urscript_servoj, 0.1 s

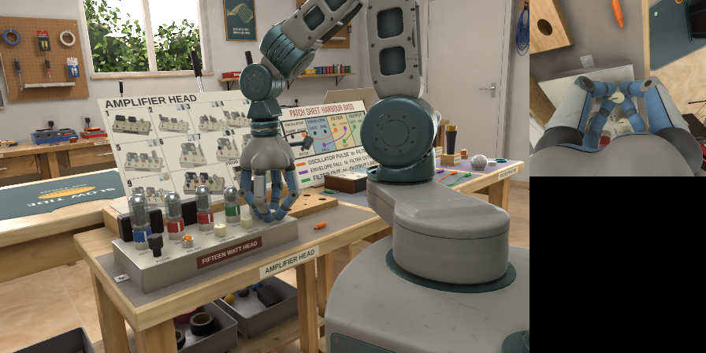R joints 52 -61 -4 137 0 46 -97, 410 -92 62, 1 0 -100, -27 96 0, 16, tips 0 -16 156, 17 0 157, 0 18 156, -18 0 155. Torso joints 558. Base. Camera -30 525 306, 57 -79 -22, -82 -57 -7
servoj([0.9094, -1.0618, -0.0682, 2.3949, -0.0011, 0.8104, -1.6940])
rq_move(230)
set_thumb([0.000, -0.016, 0.156])
set_index([0.017, 0.000, 0.157])
set_middle([0.000, 0.018, 0.156])
set_ring([-0.018, 0.000, 0.155])
set_torso([0.558])
set_base([0.000, 0.000, 0.0000])

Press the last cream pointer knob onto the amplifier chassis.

servoj([0.9111, -1.0613, -0.0756, 2.3961, -0.0010, 0.8208, -1.6960])
rq_move(253)
set_thumb([0.000, -0.001, 0.147])
set_index([-0.008, 0.000, 0.142])
set_middle([0.000, -0.006, 0.141])
set_ring([0.005, 0.000, 0.142])
set_torso([0.557])
set_base([0.000, 0.000, -0.0004])
